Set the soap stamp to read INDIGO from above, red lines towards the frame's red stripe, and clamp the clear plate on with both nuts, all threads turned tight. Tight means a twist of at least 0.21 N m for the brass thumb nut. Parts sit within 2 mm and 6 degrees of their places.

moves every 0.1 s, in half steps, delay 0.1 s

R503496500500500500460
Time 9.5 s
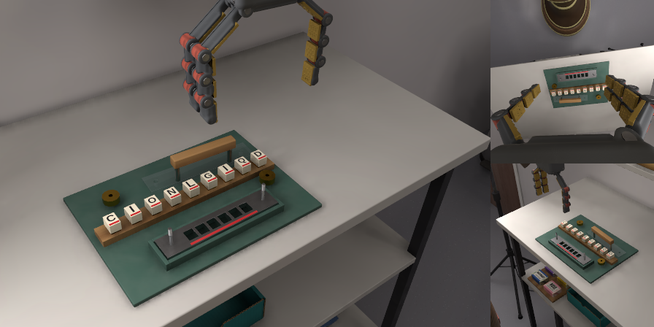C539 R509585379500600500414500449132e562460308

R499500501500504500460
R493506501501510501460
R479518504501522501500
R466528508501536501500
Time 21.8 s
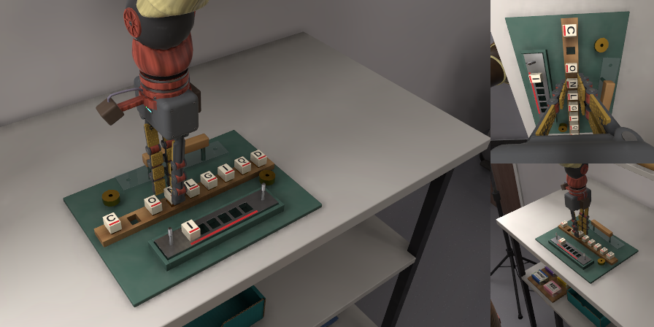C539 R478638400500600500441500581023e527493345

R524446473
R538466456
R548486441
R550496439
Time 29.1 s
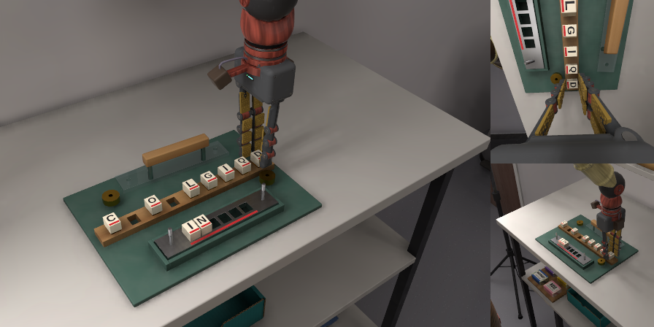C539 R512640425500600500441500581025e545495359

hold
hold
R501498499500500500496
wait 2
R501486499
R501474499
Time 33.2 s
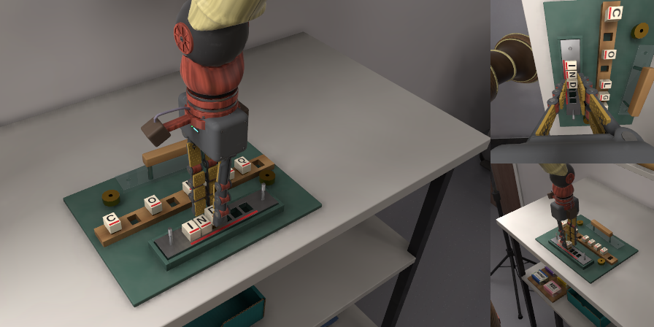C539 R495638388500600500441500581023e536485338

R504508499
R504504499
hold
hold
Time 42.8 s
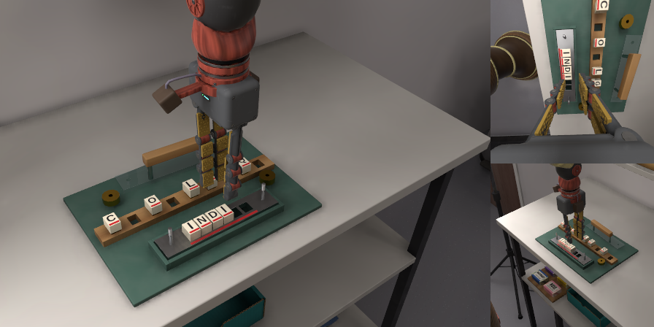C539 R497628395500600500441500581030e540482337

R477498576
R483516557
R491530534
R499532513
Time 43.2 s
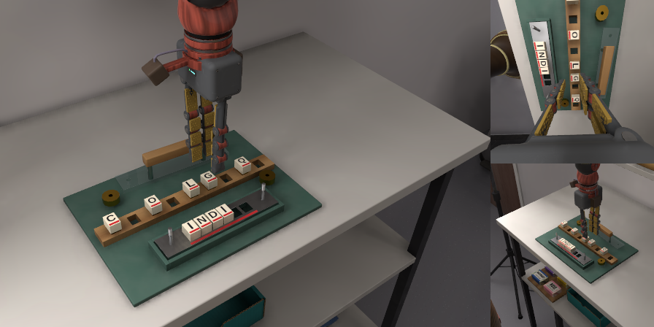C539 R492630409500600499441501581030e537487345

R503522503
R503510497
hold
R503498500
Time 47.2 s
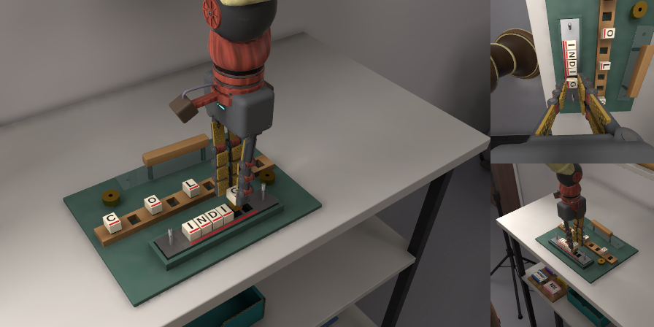C539 R503633394500600500441500581023e542482338

hold
hold
hold
hold
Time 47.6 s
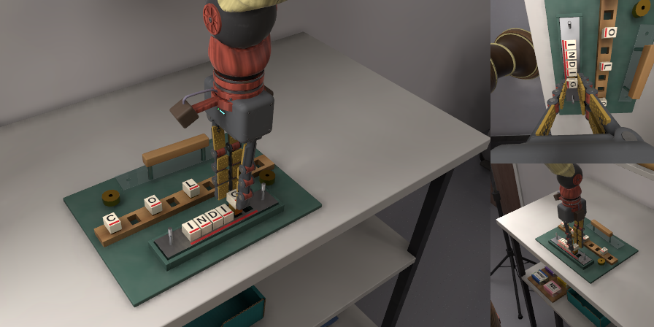C539 R503634394500600500441500581023e541483339

R499498504
R496498507
R497502506
R501504501
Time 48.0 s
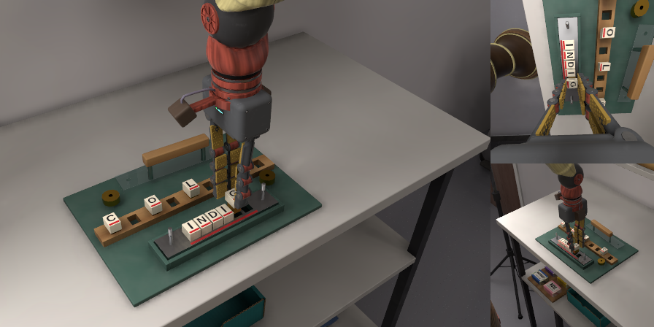C539 R502635395500600500441500581023e541484340

R503508500
R503508500
R503514500
R503498500
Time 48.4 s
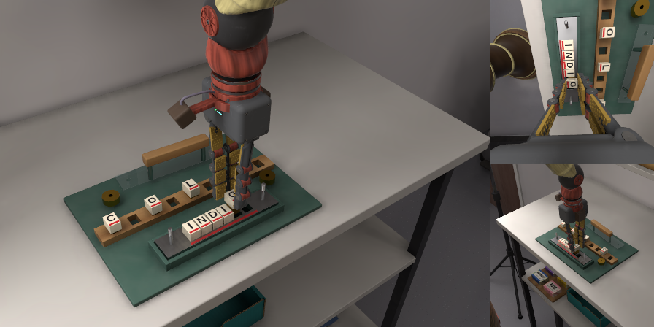C539 R502636395500600500441500581023e540485341

hold
hold
hold
hold
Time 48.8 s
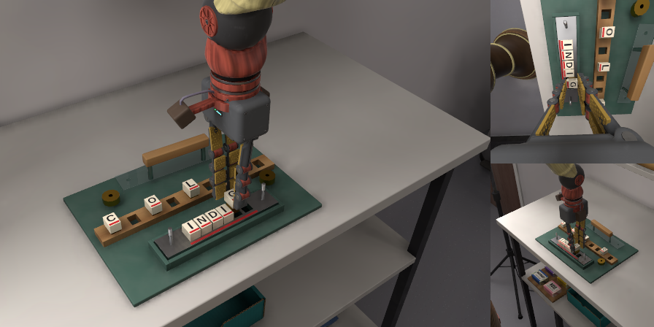C539 R502636395500600500441500581023e540485341

hold
R501492501500500503500
R501490501
R503488500
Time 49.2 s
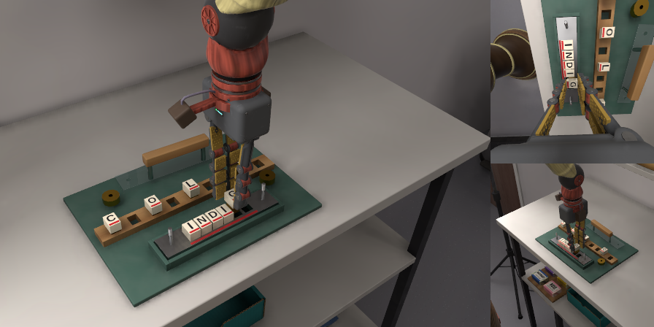C539 R502635395499600500441500581023e541484340

R501490499
R501492499
hold
R503496500
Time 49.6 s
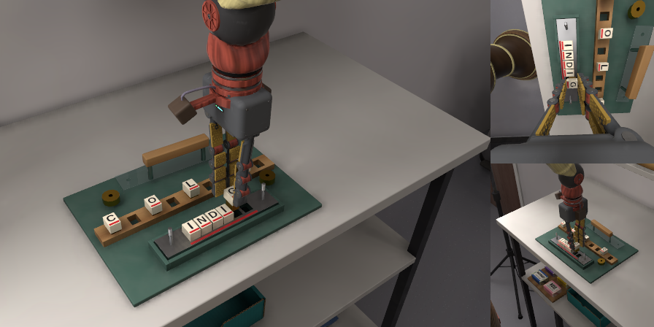C539 R502634395499600500441500581023e541484340

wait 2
R504500499
R504502499
R503506500
R503508500
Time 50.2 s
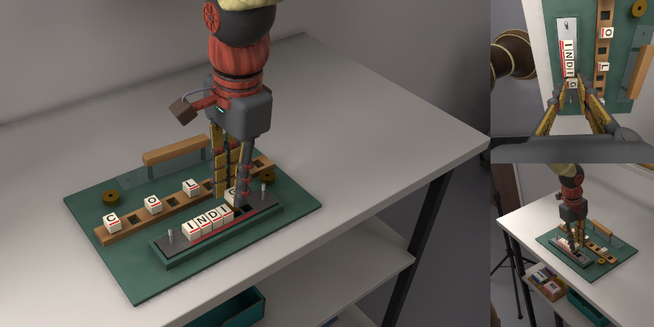C539 R502635395499600500441500581023e541484340

R503508500
R503496500
hold
hold
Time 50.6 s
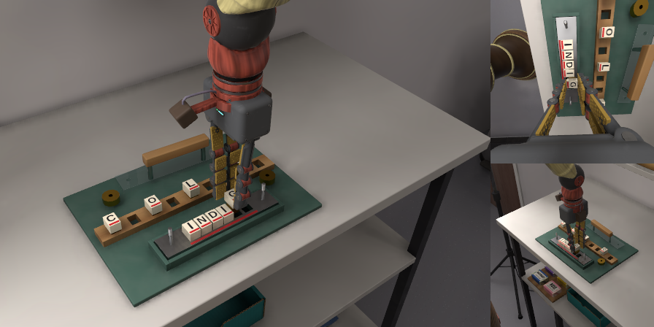C539 R502636395499600500441500581023e541485341

hold
hold
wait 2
R501492499
R503488500501500499500
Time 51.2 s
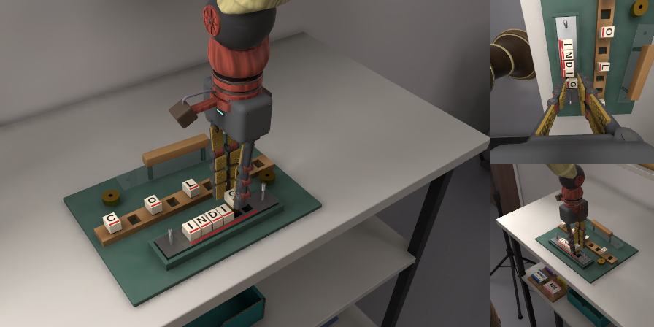C539 R502636395499600500441500581023e541485341

hold
hold
hold
hold
R503498497
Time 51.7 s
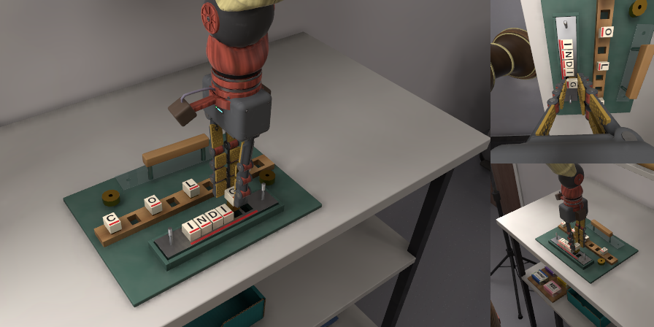C539 R502635395500600500441500581023e541484340

R501500496
R501504496
R501506499
R503508500
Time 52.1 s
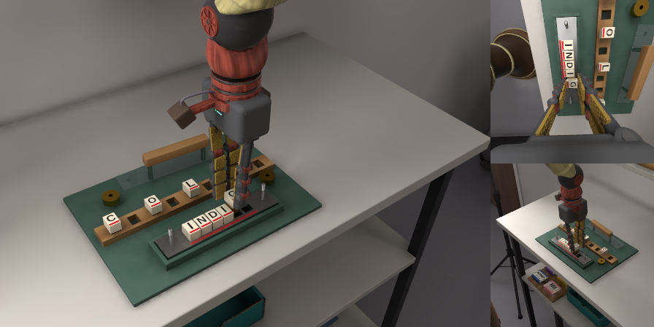C539 R502636395500600500441500581023e541484340

R503510500
R503516500
R501498501
hold
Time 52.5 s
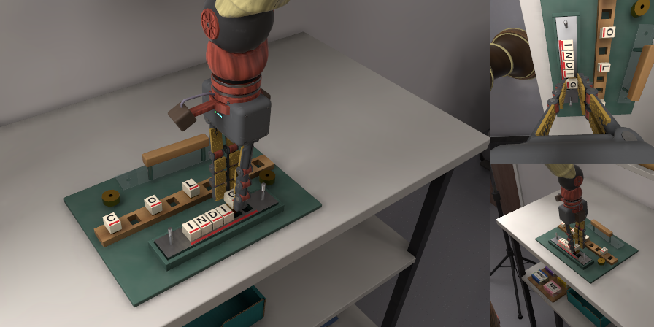C539 R502636395500600501441499581024e540485341

hold
hold
hold
hold
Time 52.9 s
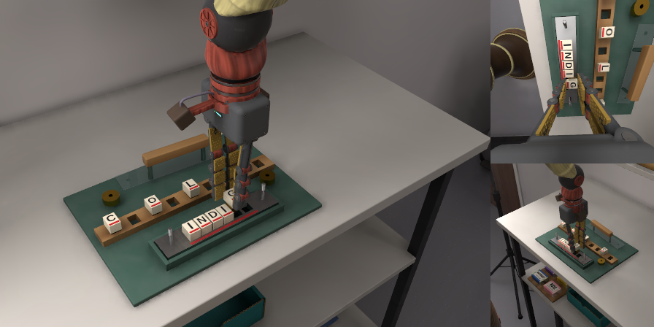C539 R502636395500600500441500581023e540485341

R503492500
R503490500499500501500
R503488500
R503488500
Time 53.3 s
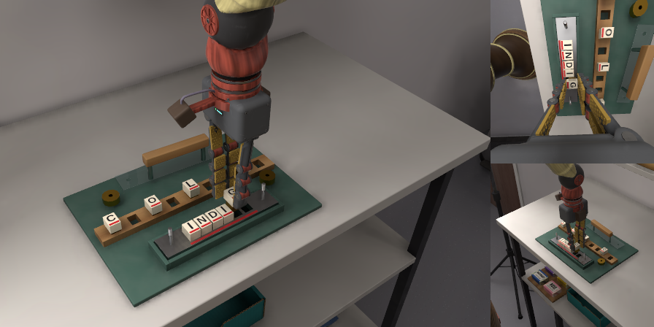C539 R502635395500600500441500581023e541484340

hold
hold
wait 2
R503496497
R506496497
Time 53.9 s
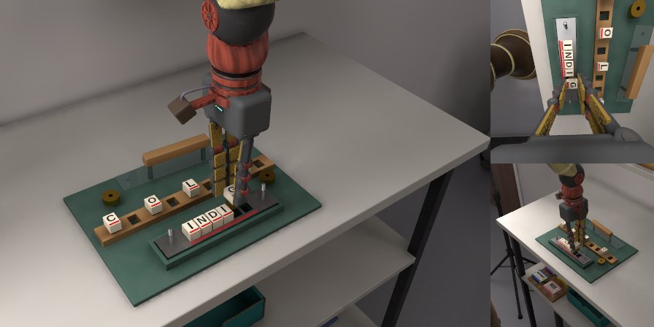C539 R502634395500600500441500581023e541484340

R506500497
R504506499
R503510500
R501510501
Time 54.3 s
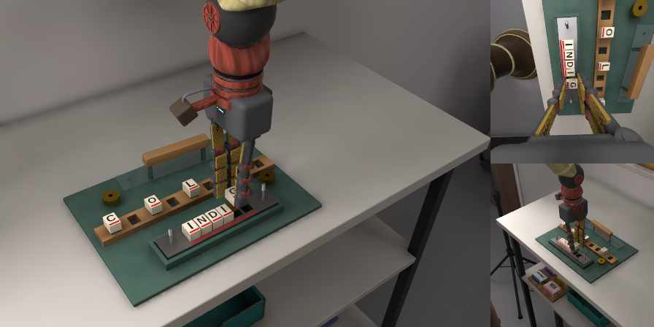C539 R502635395500600500441500581023e541484340

R500508500500500500500
R503496500
hold
hold
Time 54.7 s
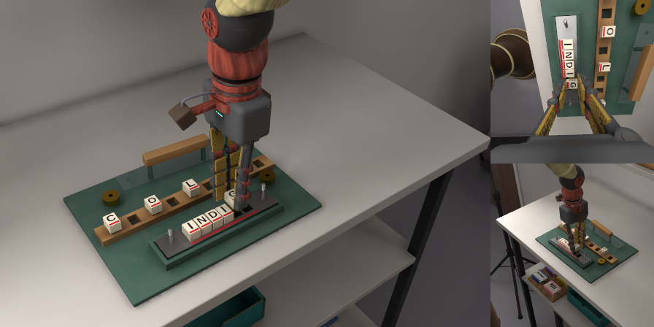C539 R502636395500600500441500581023e540485341

hold
R503496497
hold
hold
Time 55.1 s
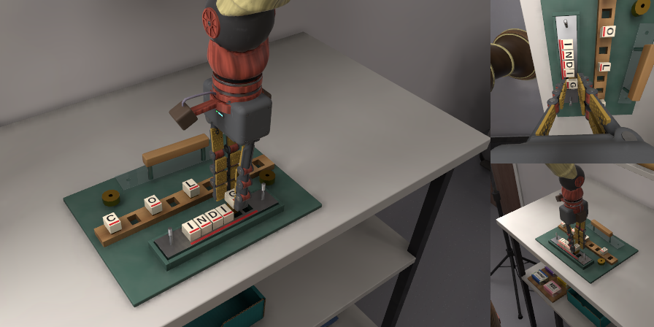C539 R502636395500600500441500581023e541485341

R501492499
R503488500
R503488500
R503492500
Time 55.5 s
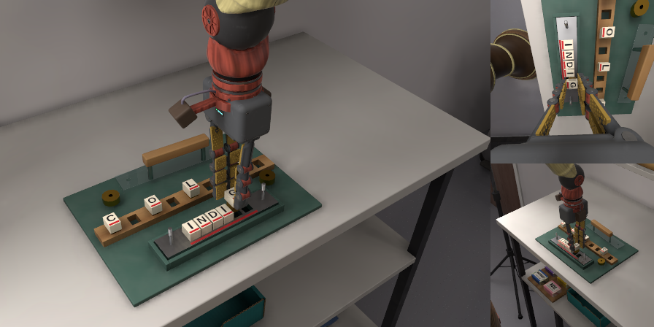C539 R502635395500600500441500581023e541484340

hold
hold
hold
R504496496
R506496492
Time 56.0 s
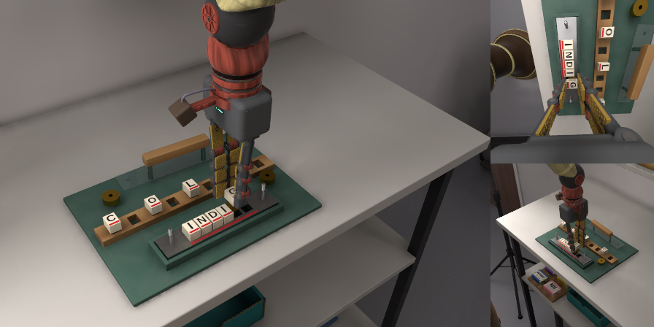C539 R502635395500600500441500581023e541484340

R507498490
R506504494
R504508499
R503510500
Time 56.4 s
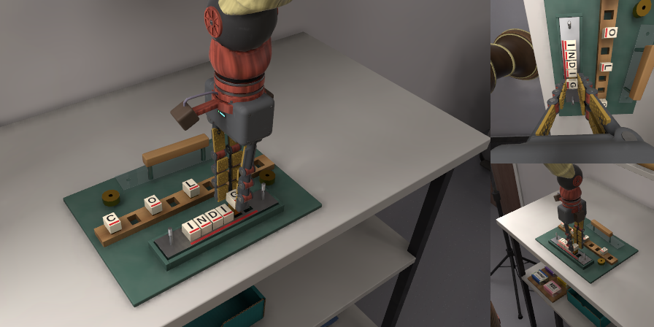C539 R503636394500600500441500581023e541484340

R503508500
R501508499
R501508499
R503508500
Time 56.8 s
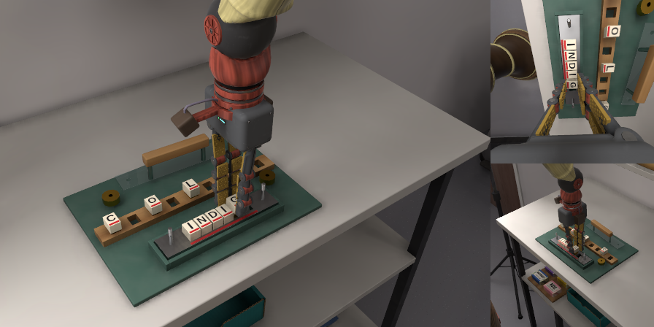C539 R503638394500600500441500581023e540485341

R503508500
R503508500
hold
hold
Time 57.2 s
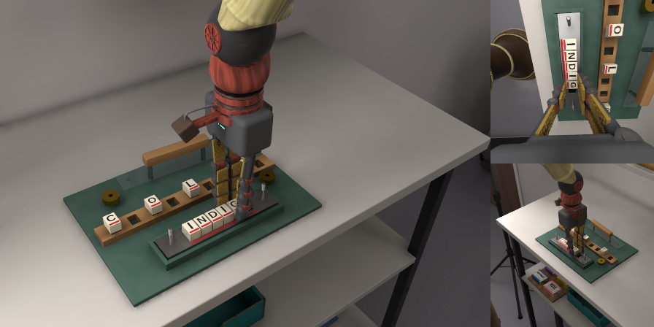C539 R503640394500600500441500581023e540487342

R503498497500500500510
R503498497500500500507
hold
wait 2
R503496500
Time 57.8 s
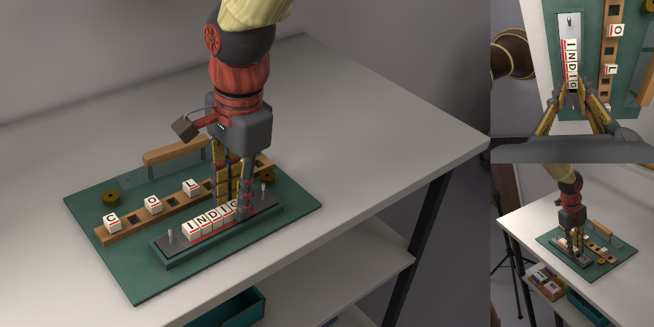C539 R503641393500600500441500581027e539487342

hold
hold
R503494500
R503488500
R501478499
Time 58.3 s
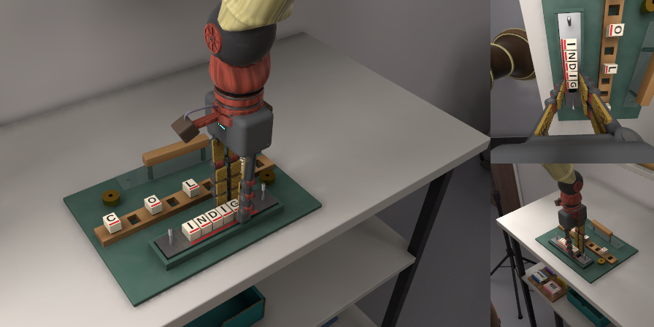C539 R503640394500600500441500581030e540487342

R499458499
R492440500
R472440500
R448456501
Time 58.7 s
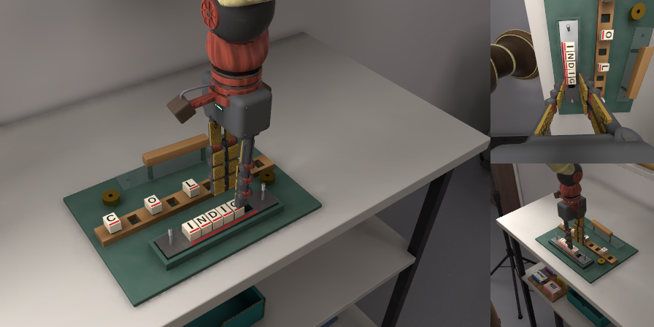C539 R501631394500600500441500581030e542483339

R422474504
R405490507
R402498504
R412500502
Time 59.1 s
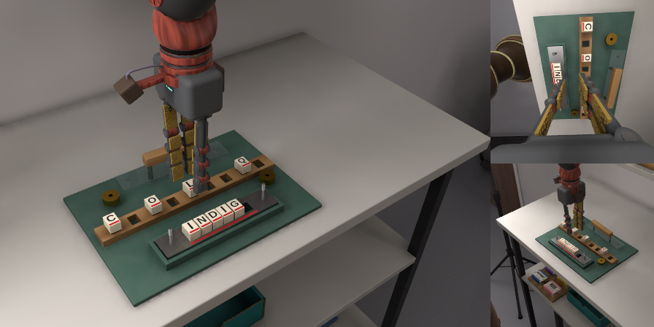C539 R484627395501600500441501581030e535484337

R436510501
R463528500
R486534500
R497526500
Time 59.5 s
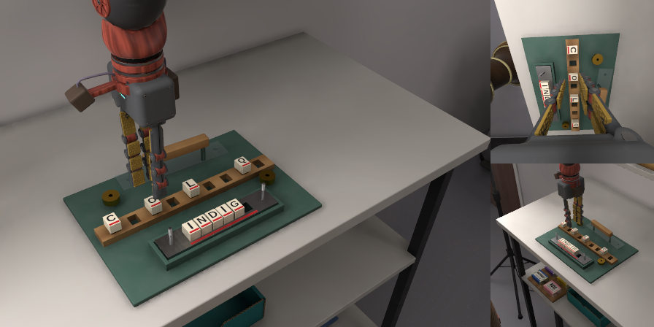C539 R472632395501600499441501581030e527490340

R503514500
hold
hold
hold
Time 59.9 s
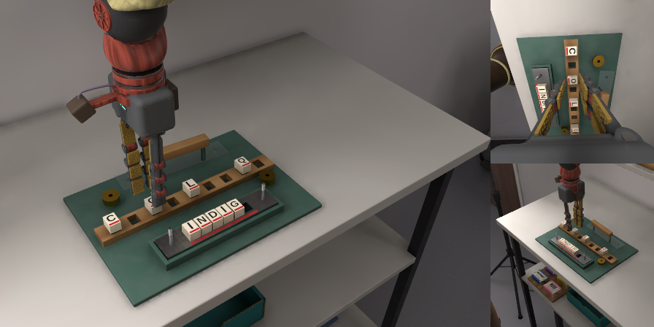C539 R471635395500600500441501581030e525492341

R503506500
R503518500
R503524500
R503520500
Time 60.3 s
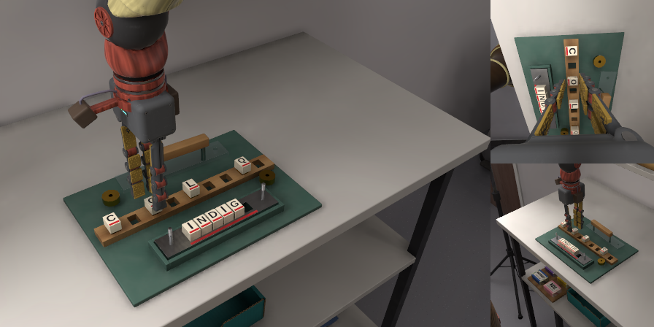C539 R471638395500600500441500581030e524493342

R503510500
hold
hold
R503496497501500501490
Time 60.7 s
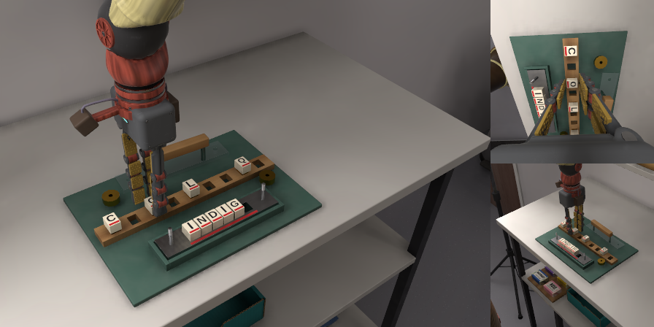C539 R471640395500600500441500581030e523495343

hold
R501498499500500500500
hold
hold
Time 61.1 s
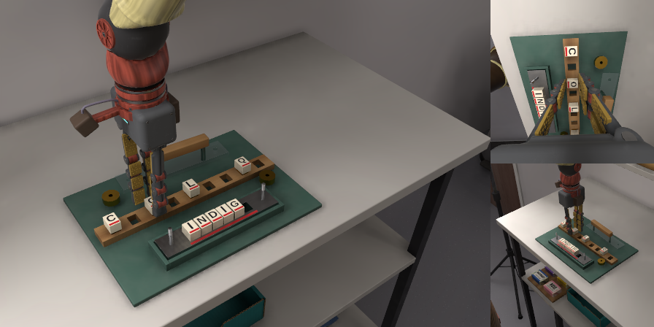C539 R471640395500600500441500581027e524495343

hold
hold
R503496500500500500496
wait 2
R503484500
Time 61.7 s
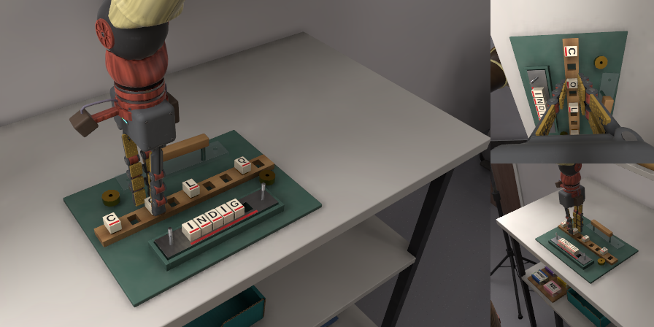C539 R471640395500600500441500581023e523495343

R504470499
R510450499
R518440499
R542448500
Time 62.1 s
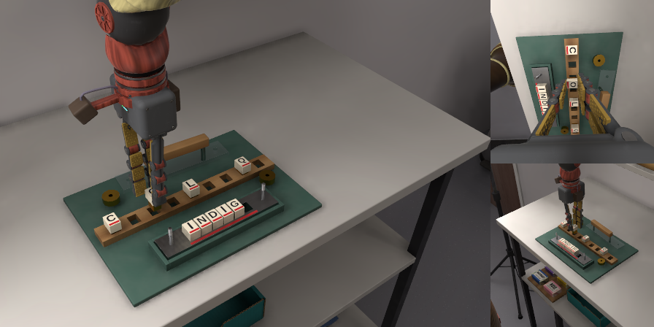C539 R472634395500600500441500581023e525492341

R569470502
R596488503
R609494505
R610496503
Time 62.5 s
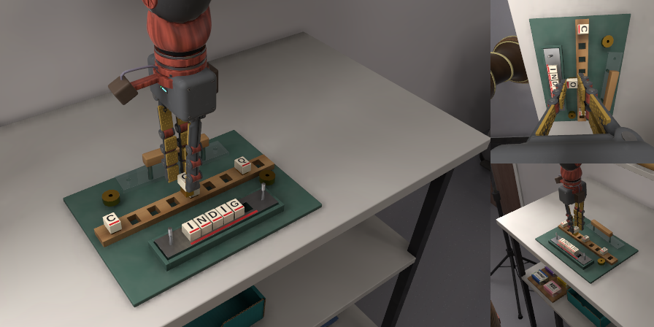C539 R487628396499600500441500581023e534485338

R600498502
R574510500
R548524500
R523530500
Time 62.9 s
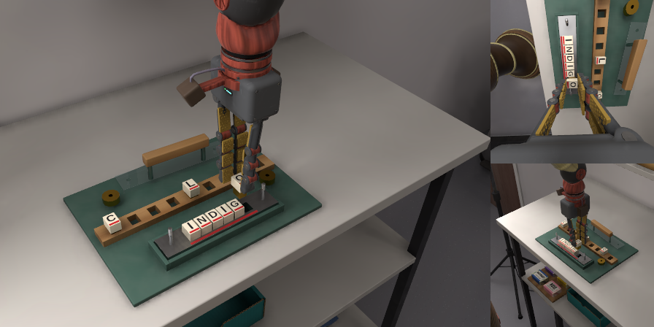C539 R505630396499600500441500581023e544481338

R507524501
R501512499
hold
hold
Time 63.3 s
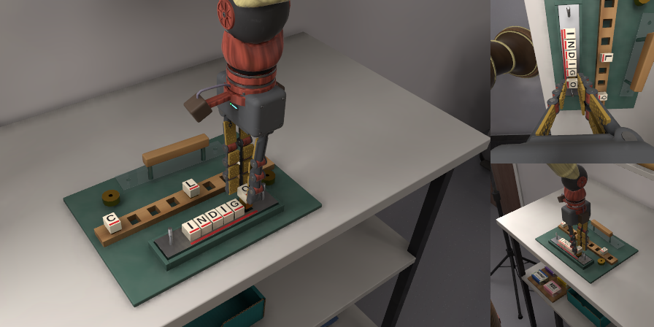C539 R507635397500600500441501581023e543484341

hold
R503498500
R503500500
R501504499
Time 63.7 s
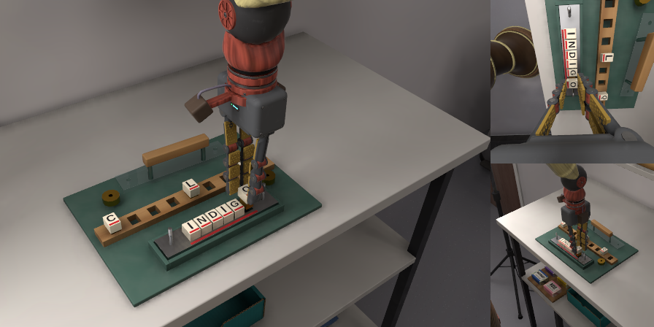C539 R507635396500600500441500581023e544484341

R501506499
R501508499
R503508500
R503508500
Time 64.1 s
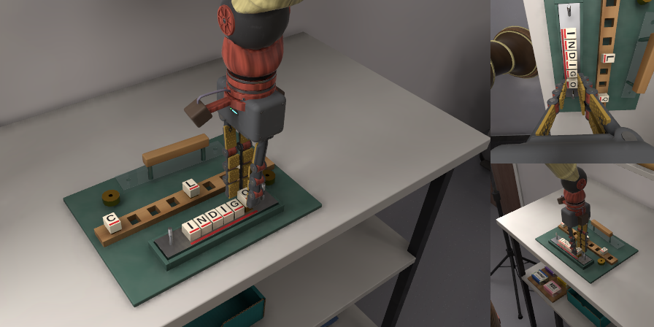C539 R507637396500600500441500581023e543485341

R503508500
R503508497
R503508497
hold
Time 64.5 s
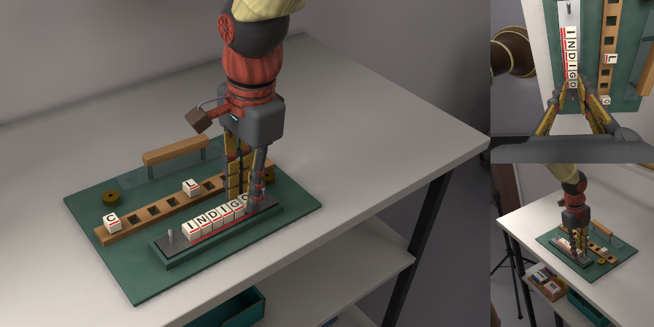C539 R507639396500600500441500581023e542486343

hold
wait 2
R503498500500500500510
R503498500500500500507
hold
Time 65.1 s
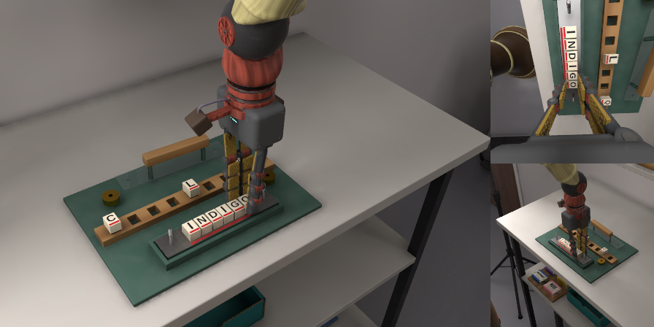C539 R507640396500600500441500581023e542486343

hold
hold
hold
hold
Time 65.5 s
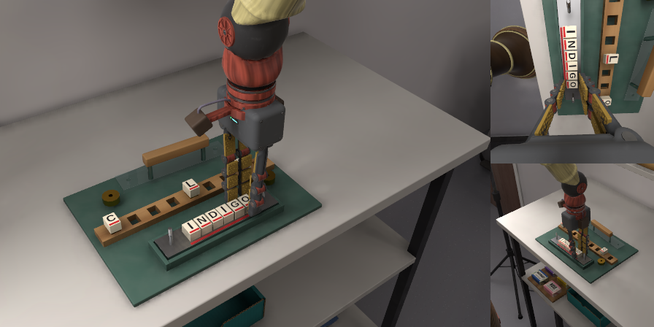C539 R507640396500600500441500581030e542486343

hold
R501494499
R501484499
R501472499
R501452501501500501500
R496438507503500503503
